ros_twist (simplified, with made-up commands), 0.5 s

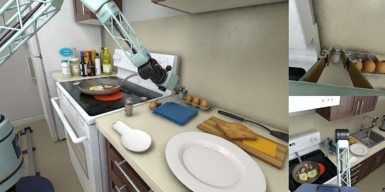R 1017 -444 971, 87 -4 -50, -5 -100 0, 38. Base. Camera 252 -937 1259, 62 70 -35, 76 -65 4

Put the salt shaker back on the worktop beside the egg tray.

twist: {linear: {x: -0.045, y: 0.002, z: 0.048}, angular: {x: -0.02, y: 0.00, z: 0.07}}
gripper: {position: 0.024}
cmd_vel: {linear: {x: 0.000, y: 0.000}, angular: {z: 0.000}}
